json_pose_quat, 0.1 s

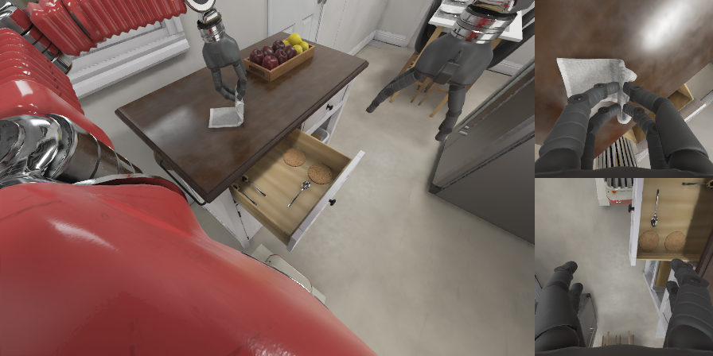R 543 1 1061, 0 0 -100, 0 100 0, 126, tips 18 -74 147, 18 74 147, -18 74 147, -18 -74 147. L 444 440 998, 15 -15 -98, 66 -72 21, 0, tips 18 3 147, 18 -13 147, -18 -11 146, -18 5 148. Camera 91 43 1322, 42 33 -84, 62 -79 0
{"right": {"position": [0.543, 0.001, 1.061], "rotation": [0.001, 0.000, -1.000, 0.000], "gripper": 0.126, "thumb": [0.018, -0.074, 0.147], "index": [0.018, 0.074, 0.147], "middle": [-0.018, 0.074, 0.147], "ring": [-0.018, -0.074, 0.147]}, "left": {"position": [0.444, 0.440, 0.998], "rotation": [0.098, 0.925, 0.364, 0.043], "gripper": 0.000, "thumb": [0.018, 0.003, 0.147], "index": [0.018, -0.013, 0.147], "middle": [-0.018, -0.011, 0.146], "ring": [-0.018, 0.005, 0.148]}}

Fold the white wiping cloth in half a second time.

{"right": {"position": [0.544, 0.001, 1.061]}, "left": {"position": [0.434, 0.453, 0.988], "rotation": [0.123, 0.922, 0.363, 0.050], "thumb": [0.018, -0.026, 0.126], "index": [0.018, 0.031, 0.118], "middle": [-0.018, 0.029, 0.119], "ring": [-0.018, -0.036, 0.115]}}
